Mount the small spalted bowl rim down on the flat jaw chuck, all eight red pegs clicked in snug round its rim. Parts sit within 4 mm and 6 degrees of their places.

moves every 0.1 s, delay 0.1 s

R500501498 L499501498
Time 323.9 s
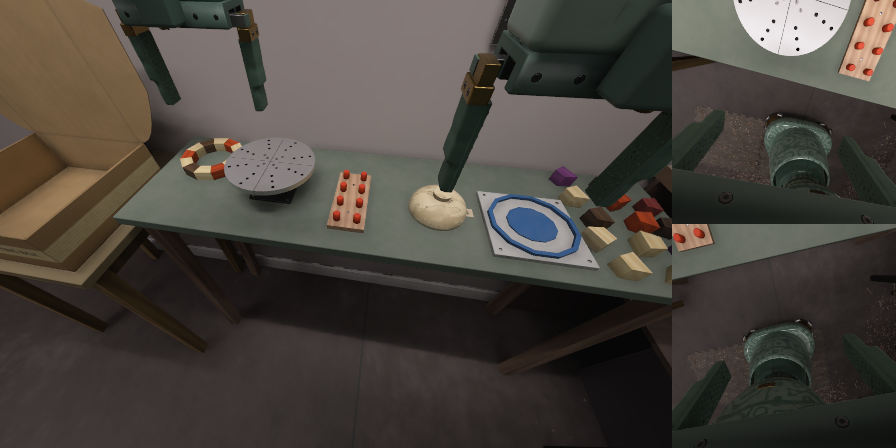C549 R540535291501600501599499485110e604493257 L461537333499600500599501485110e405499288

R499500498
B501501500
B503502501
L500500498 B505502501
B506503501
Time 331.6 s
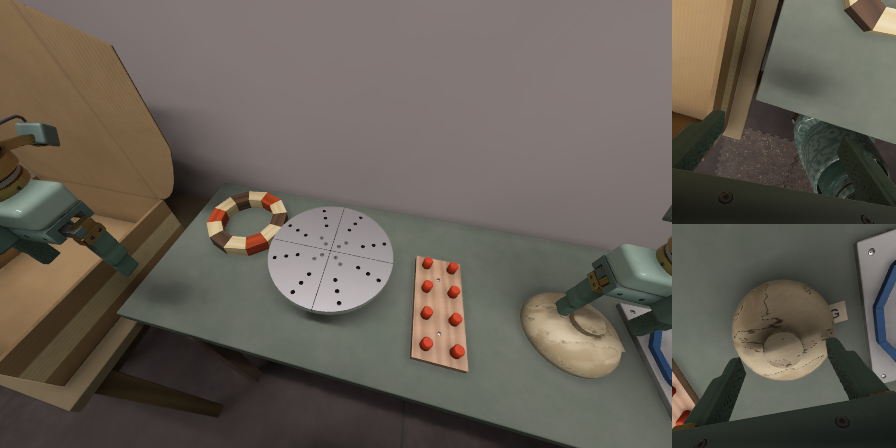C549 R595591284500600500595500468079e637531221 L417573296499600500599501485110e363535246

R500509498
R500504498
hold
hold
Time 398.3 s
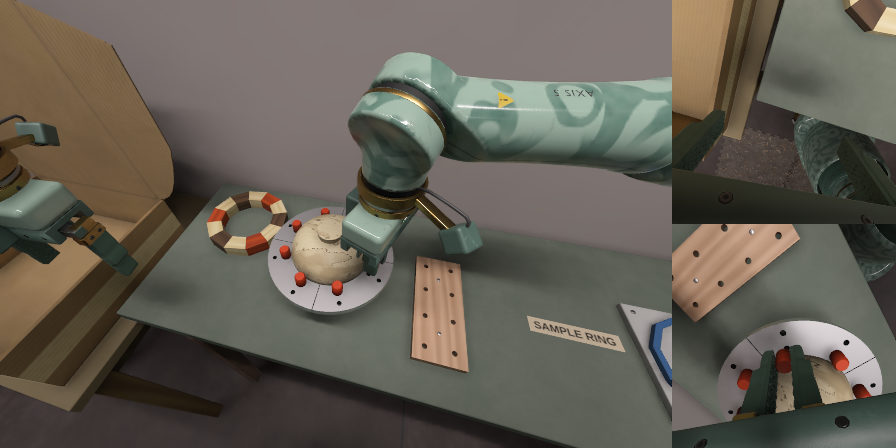C549 R515580300500600500440500420014e586525283 L417573296499600500599501485110e363535246

hold
hold
hold
R499506499
R498510500
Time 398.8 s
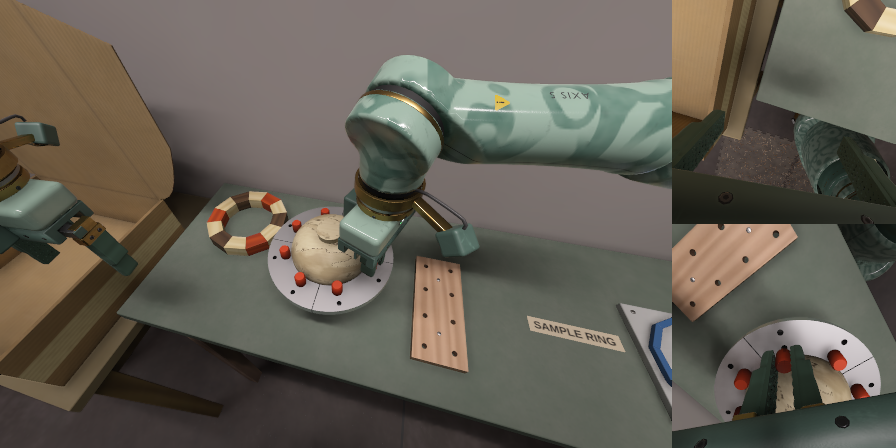C549 R514580300500600500440500420014e585525284 L417573296499600500599501485110e363535246

R499511500
R499509499
R500507498
R500508498
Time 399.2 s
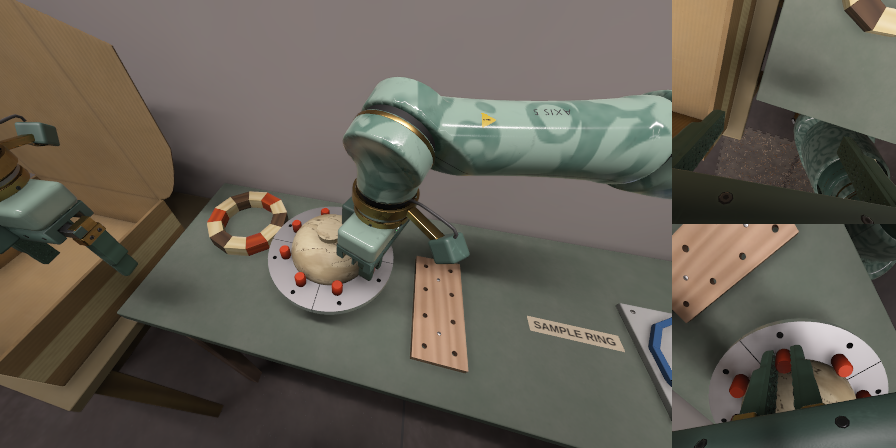C549 R514584301500600500440500420014e585527284 L417573296499600500599501485110e363535246

R500510499500501500500
R500511499
hold
hold
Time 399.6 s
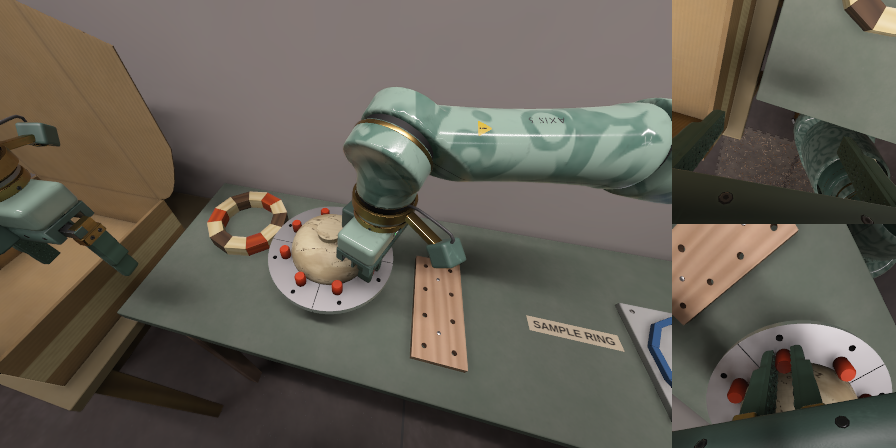C549 R514585301500600500440500420014e585529284 L417574296499600500599501485110e363536246

R500504499
R500502499500500500522
hold
hold
hold
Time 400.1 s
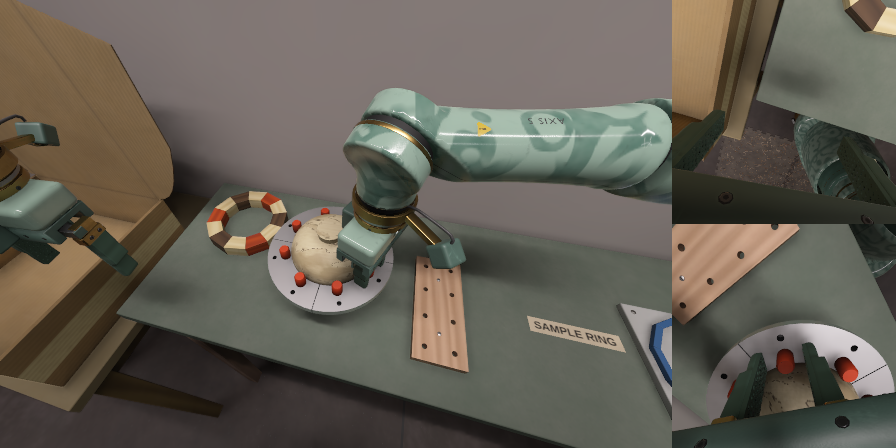C549 R514586301500600500440500420036e585528284 L417573296499600500599501485110e363535246

R500499498
R500492498
R500482498
R500469498e499489499
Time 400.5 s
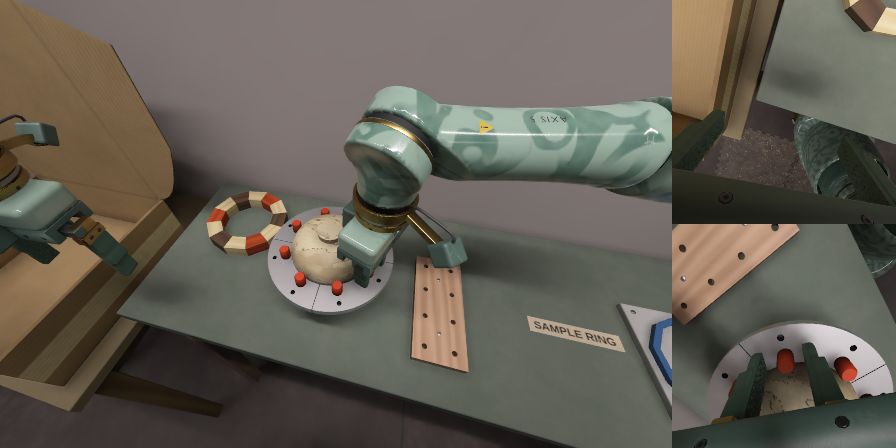C549 R514584301500600500440500420036e585528284 L417573296499600500599501485110e363535246

R502461498
R511458496
R520460493500500500537
R525469491
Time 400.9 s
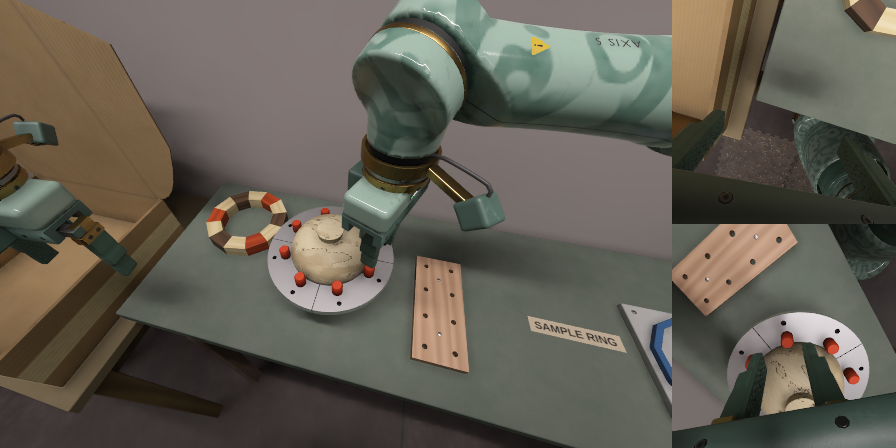C549 R517568300500600500440500420036e587518281 L417573296499600500599501485110e364535246

R526478491500500499540
R522486492500500499537
R514492494
R507497496
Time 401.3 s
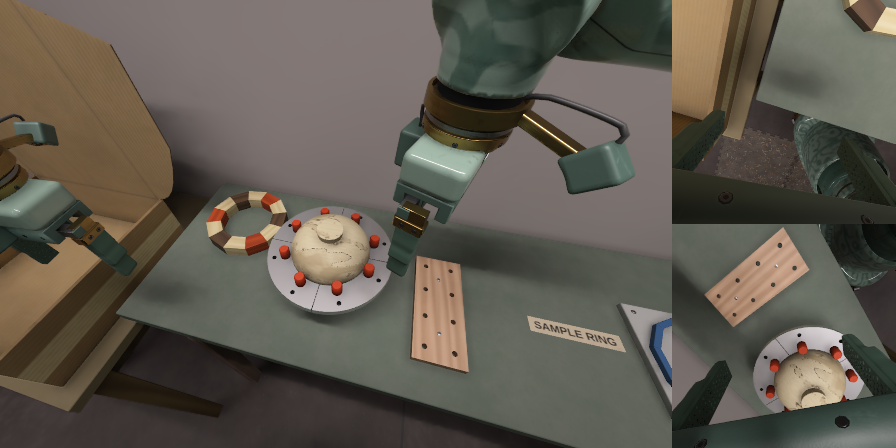C549 R527557297500600501440501420110e596512275 L417573296499600500599501485110e363535246

hold
hold
hold
hold
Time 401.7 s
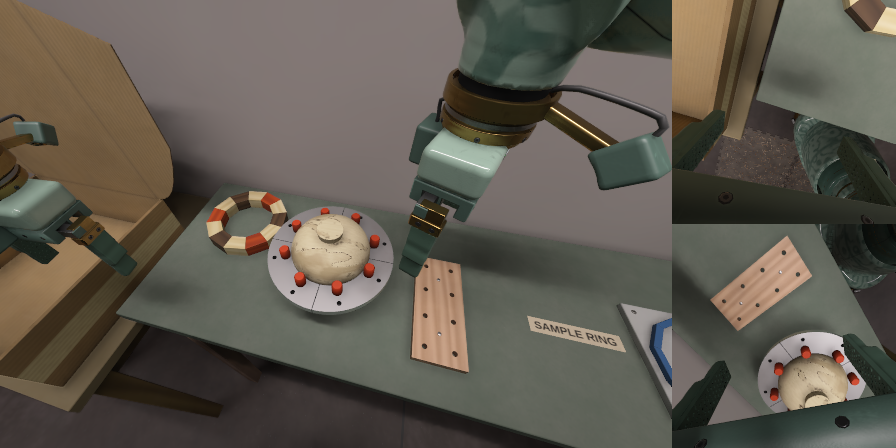C549 R529556296500600501440501420110e598511274 L417573296499600500599501485110e363535246

hold
hold
hold
hold
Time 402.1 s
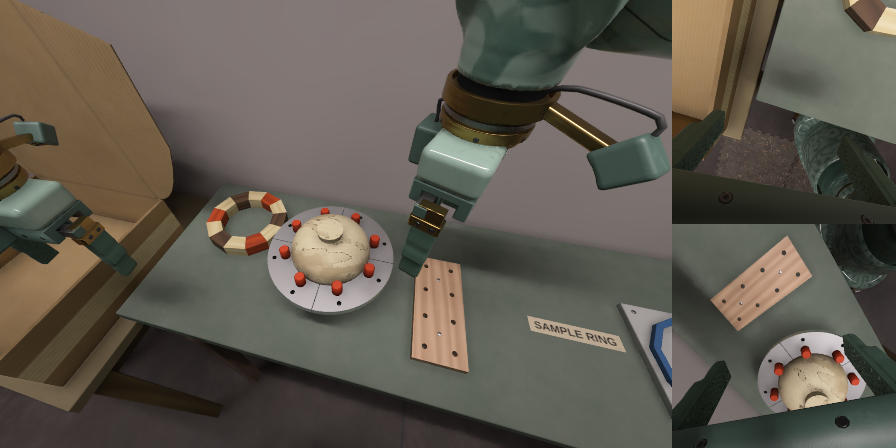C549 R529556296500600501440501420110e598511274 L417573296499600500599501485110e363535246

R499500498
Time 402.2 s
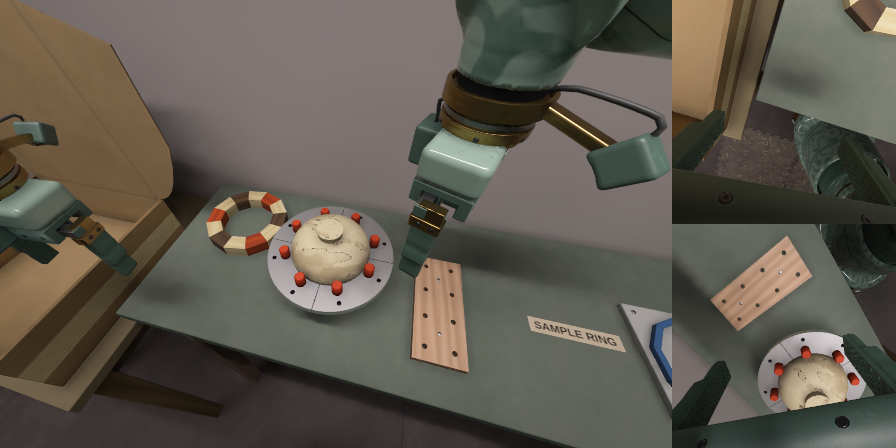C549 R529556296500600501440501420110e598511274 L417573296499600500599501485110e363535246

done
